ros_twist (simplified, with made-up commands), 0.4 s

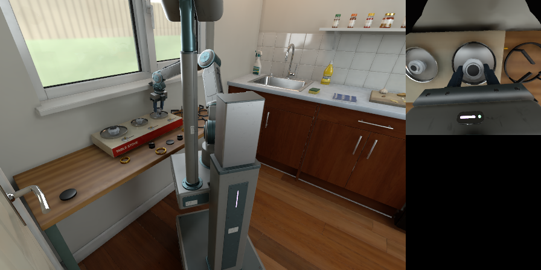R 577 241 121, 14 12 -98, 63 -77 -1, 47. Base. Camera -701 273 605, 85 -23 -48, -26 -97 0

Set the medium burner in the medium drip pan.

twist: {linear: {x: -0.001, y: 0.000, z: -0.050}, angular: {x: 0.00, y: 0.01, z: 0.00}}
gripper: {position: 0.039}
cmd_vel: {linear: {x: 0.000, y: 0.000}, angular: {z: 0.000}}
